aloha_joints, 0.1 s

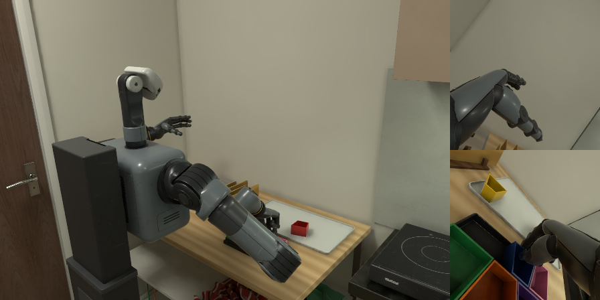R joints 18 50 -54 125 2 -80 66, 490 -155 42, 5 -15 -99, 100 1 5, 0, tips 16 41 124, 24 54 125, 6 54 124, -14 43 56. L joints -1 22 35 132 81 -54 42, 520 341 388, 49 -87 -8, -84 -44 -32, 96, tips 17 13 122, 29 -106 123, 6 -107 125, -18 -107 121. Torso joints 659. Base. Camera -517 -899 795, 69 66 -31, 68 -73 -3
[-0.020, 0.387, 0.618, 2.301, 1.408, -0.940, 0.739, 1.00, 0.017, 0.013, 0.122, 0.029, -0.106, 0.123, 0.006, -0.107, 0.125, -0.018, -0.107, 0.121, 0.311, 0.875, -0.946, 2.180, 0.038, -1.397, 1.145, 0.00, 0.016, 0.041, 0.124, 0.024, 0.054, 0.125, 0.006, 0.054, 0.124, -0.014, 0.043, 0.056, 0.659, 0.000, 0.000, 0.000]

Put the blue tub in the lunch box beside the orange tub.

[-0.020, 0.387, 0.617, 2.299, 1.408, -0.940, 0.739, 1.00, 0.017, 0.013, 0.122, 0.029, -0.106, 0.124, 0.006, -0.107, 0.125, -0.018, -0.107, 0.121, 0.416, 0.960, -1.054, 2.191, 0.089, -1.376, 1.251, 0.00, 0.024, 0.076, 0.104, 0.022, 0.032, 0.115, 0.006, 0.038, 0.114, -0.013, 0.043, 0.057, 0.659, 0.000, 0.000, 0.000]
